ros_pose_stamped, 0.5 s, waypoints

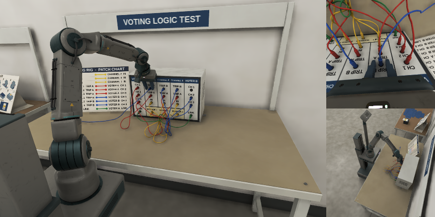R 645 -80 205, 51 2 -86, -2 100 1, 27. Base. Camera -413 -493 544, 88 28 -39, 29 -96 -4
pose: {position: {x: 0.6453, y: -0.0796, z: 0.2053}, orientation: {x: -0.008, y: 0.965, z: 0.006, w: 0.262}}
gripper: {position: 0.0274}
base: {forward: 0.0000, left: 0.0000, turn_left: 0.000}

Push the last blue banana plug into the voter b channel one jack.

pose: {position: {x: 0.6023, y: -0.0531, z: 0.2326}, orientation: {x: -0.064, y: 0.963, z: 0.021, w: 0.262}}
